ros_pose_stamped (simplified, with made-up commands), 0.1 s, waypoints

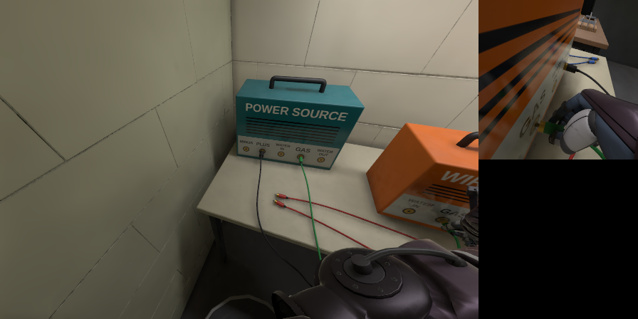R 9 -720 864, 39 -25 -88, -77 -61 -17, 7, tips 9 30 104, 20 50 106, 5 51 105, -9 36 47, -19 35 43. Base. Head -28 43. Camera 120 -41 1360, 65 -34 -68, -46 -89 0
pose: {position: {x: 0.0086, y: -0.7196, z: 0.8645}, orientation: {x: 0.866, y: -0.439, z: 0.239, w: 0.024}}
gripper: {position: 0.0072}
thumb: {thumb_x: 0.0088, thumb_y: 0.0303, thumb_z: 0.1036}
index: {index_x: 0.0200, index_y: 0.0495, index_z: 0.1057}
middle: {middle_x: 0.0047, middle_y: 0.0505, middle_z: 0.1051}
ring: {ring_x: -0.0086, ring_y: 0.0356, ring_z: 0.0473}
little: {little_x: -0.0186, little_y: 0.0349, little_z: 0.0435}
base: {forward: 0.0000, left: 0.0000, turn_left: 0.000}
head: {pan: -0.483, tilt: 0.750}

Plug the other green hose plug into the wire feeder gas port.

pose: {position: {x: 0.0161, y: -0.7219, z: 0.8638}, orientation: {x: 0.866, y: -0.437, z: 0.241, w: 0.022}}
gripper: {position: 0.0000}
thumb: {thumb_x: 0.0237, thumb_y: 0.0781, thumb_z: 0.0626}
index: {index_x: 0.0143, index_y: 0.0193, index_z: 0.0877}
middle: {middle_x: 0.0036, middle_y: 0.0225, middle_z: 0.0851}
ring: {ring_x: -0.0087, ring_y: 0.0357, ring_z: 0.0467}
little: {little_x: -0.0186, little_y: 0.0349, little_z: 0.0426}
base: {forward: 0.0002, left: -0.0002, turn_left: 0.001}
